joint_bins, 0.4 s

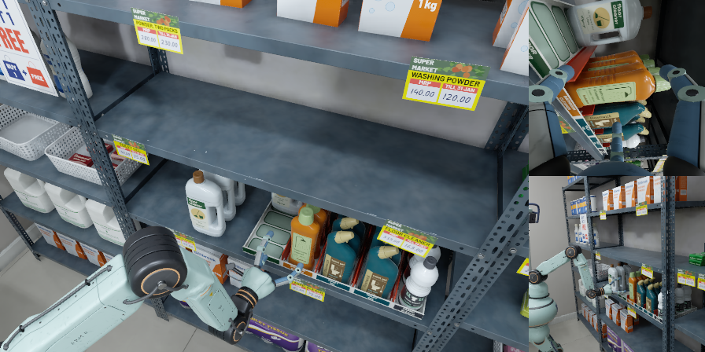R joints 40 51 113 -34 -81 48, 571 -320 141, 99 -12 0, -7 -62 78, 130, tips 0 -73 146, 63 37 147, -63 36 147. Torso joints 313. Base. Camera -35 -556 1071, 66 30 -69, 42 -91 0

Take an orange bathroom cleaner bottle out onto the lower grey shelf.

138 130 126 120 126 187 233 128 128 128 128 128 128 128 128 128 128 128 128 128
